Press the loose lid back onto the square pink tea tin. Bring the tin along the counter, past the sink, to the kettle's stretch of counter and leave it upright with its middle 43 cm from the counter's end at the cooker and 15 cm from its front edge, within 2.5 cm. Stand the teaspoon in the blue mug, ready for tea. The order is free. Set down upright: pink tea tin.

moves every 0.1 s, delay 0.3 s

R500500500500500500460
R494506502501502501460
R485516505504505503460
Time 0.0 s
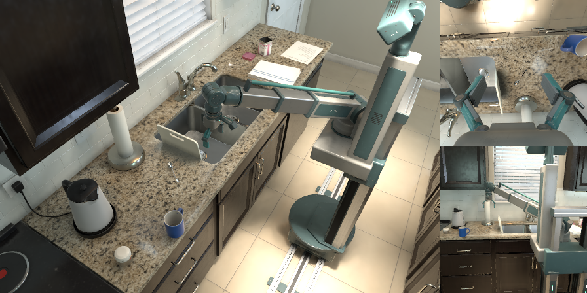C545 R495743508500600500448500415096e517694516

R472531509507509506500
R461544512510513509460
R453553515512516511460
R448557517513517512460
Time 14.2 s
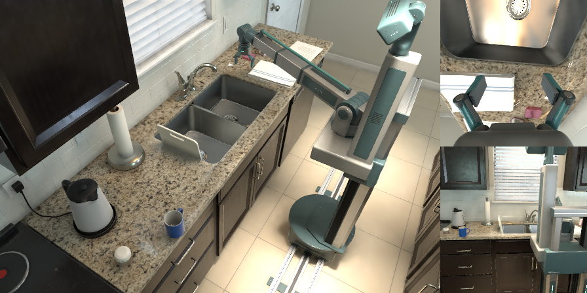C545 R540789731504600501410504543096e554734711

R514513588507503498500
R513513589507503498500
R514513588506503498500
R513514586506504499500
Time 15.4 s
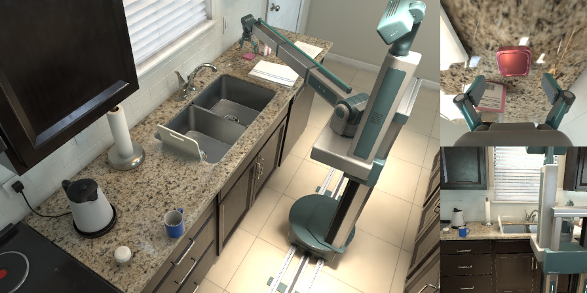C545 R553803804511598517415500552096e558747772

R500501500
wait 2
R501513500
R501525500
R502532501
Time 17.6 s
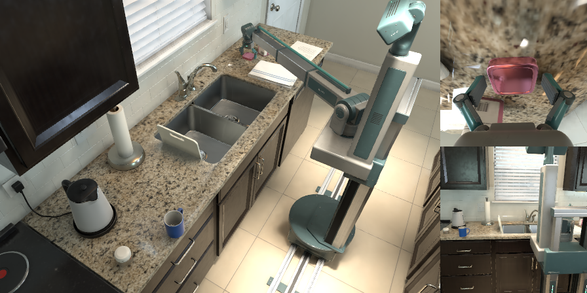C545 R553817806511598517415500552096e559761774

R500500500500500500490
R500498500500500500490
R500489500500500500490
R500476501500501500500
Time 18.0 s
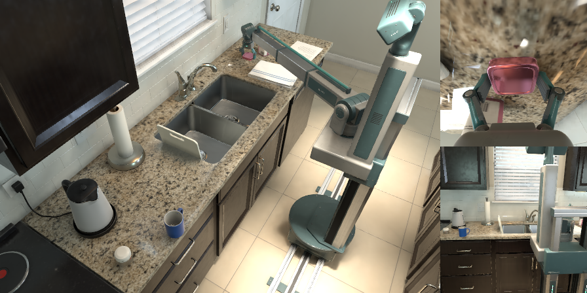C545 R553817806511598517415500552081e559761774

R501460502500504500500
R502447505500507500500
R503439510500510500500
R504436515500511500500
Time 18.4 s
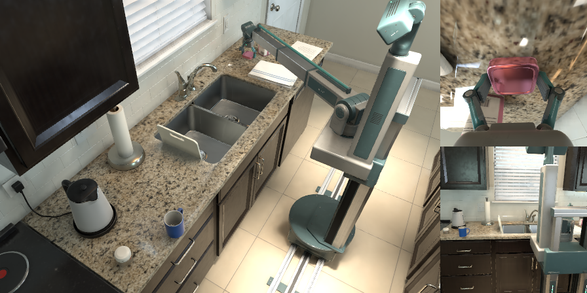C545 R553813806511598517415500553081e559758774

R507438522500512499500
R513443526500513499500
R529457526500514500500
R545471523500515500500
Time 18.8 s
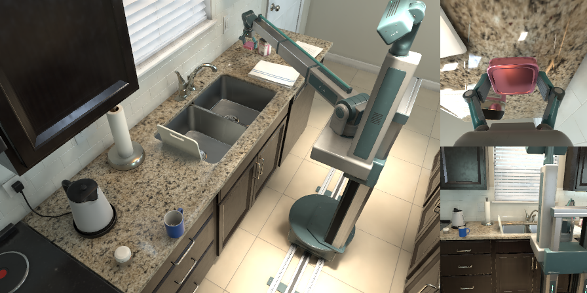C545 R555795809512598516421500561081e559743777

R557487517500514500500
R560496511500513500500
R554503506500511500500
R544505503500508500500
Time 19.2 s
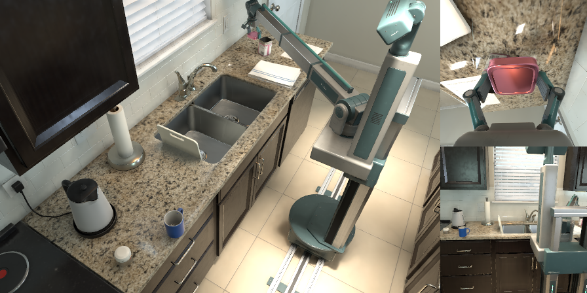C545 R564782817515598514431500572081e564729785

R529504502500505499500
R515502501
hold
hold
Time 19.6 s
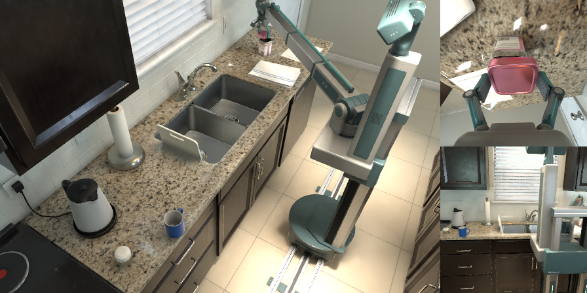C545 R580782819516598512440500580081e579729788

hold
hold
R502505500501500503500
R503511500501499506500
R504515500501499508500
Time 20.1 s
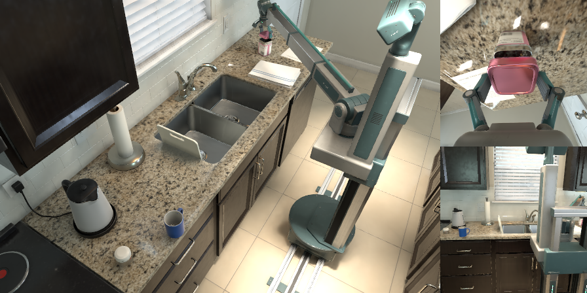C545 R583782819517598512441501581081e582729789

R503515500501499508500
R501513500501500506500
R500511500
R497508501
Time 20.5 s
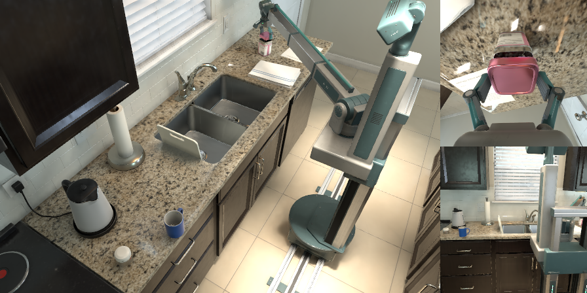C545 R584785819513598513440497580081e585731788

R495505501
R495504501500500498500
R496504500499500496500
R498505500499500494500
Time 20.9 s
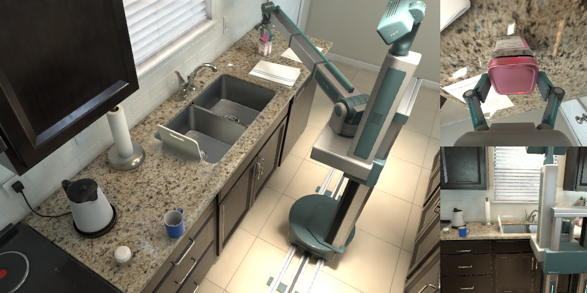C545 R584788819508599514441493580081e588734788

R499507500499500493500
R500510500499500494500
R501512500
R501514500500500498500
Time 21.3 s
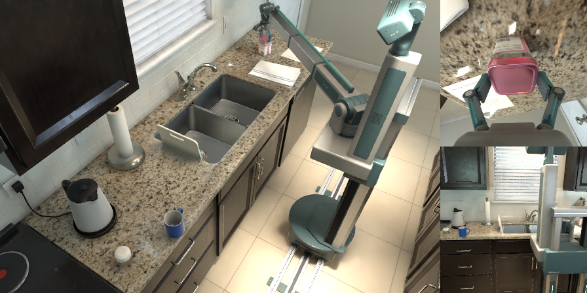C545 R583790819511599513440496580081e585736788

R501514500
R501513500
R500513500
hold
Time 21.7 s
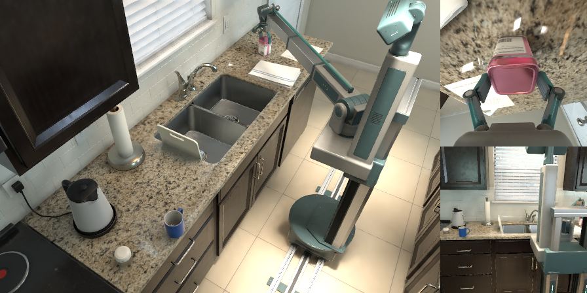C545 R582793819516598513440499580081e582739789

R500511500
R500507500
R500501500
R500496500
R500491500
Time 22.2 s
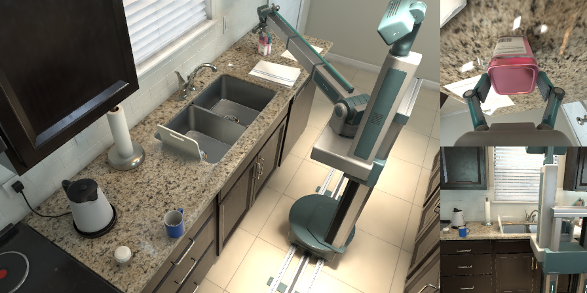C545 R583793819516598513440499580081e582739789

R500488500
R501486500
hold
hold
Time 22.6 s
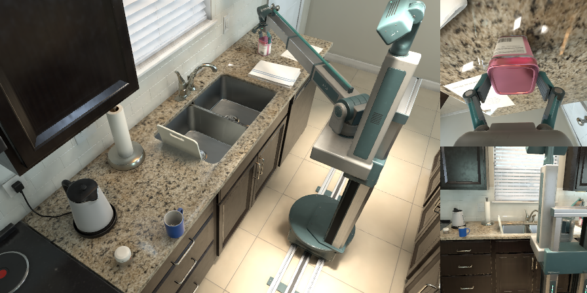C545 R582792819516598513440500580081e582739788

R500497500
hold
hold
hold
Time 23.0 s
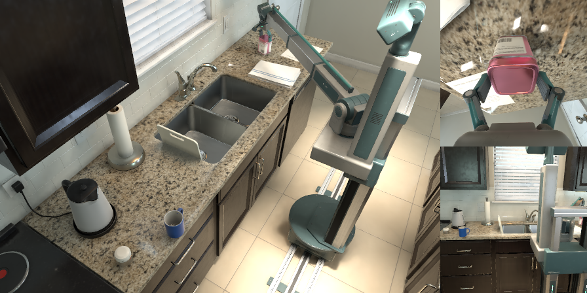C545 R583790819516598513440500580081e582736789

R500485495
R499472488
R496467467500499500500
R493471445500498500500
R491478427
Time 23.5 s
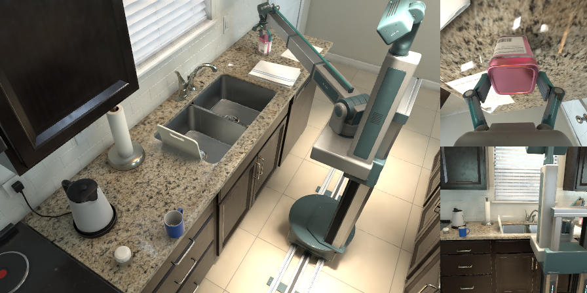C545 R583789819516598513440500580081e582735788

R490483417500497499500
R490486413
R490487412500497500500
R489488412
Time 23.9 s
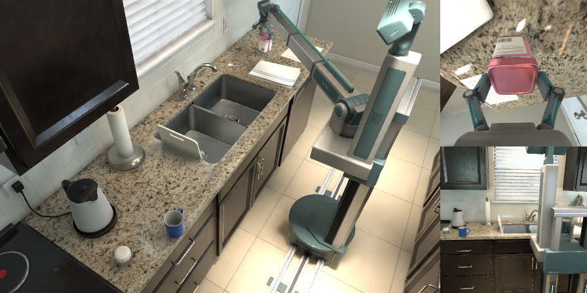C545 R581779805516598513439499579081e581727775

R489488412499497500500
R489489412
R488489412499497500500
R487490412
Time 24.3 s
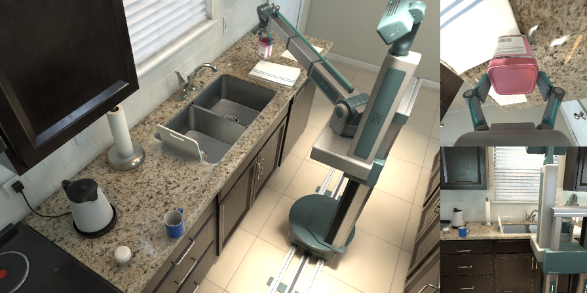C545 R577775778516598514437499578081e579723748

R486491411500497500500
R484492412
R483492412500497500500
R482494413
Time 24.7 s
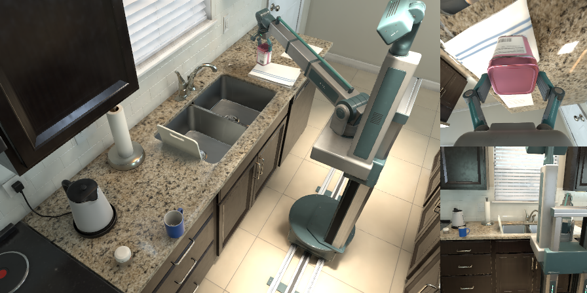C545 R573772751516598514435500576081e577721722

R480495413499497500500
R479496413
R477496414499497500500
R476498414
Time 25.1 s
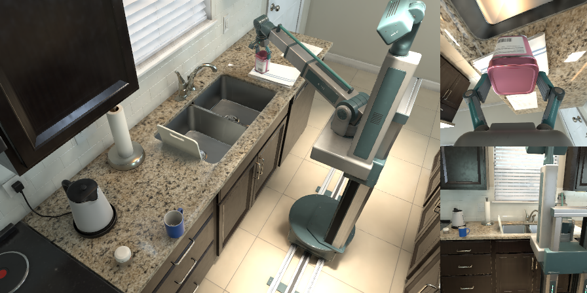C545 R568770723515598515432499574081e574720695

R474499415499497500500
R473500415
R472500415500497500500
R471501415500497500500
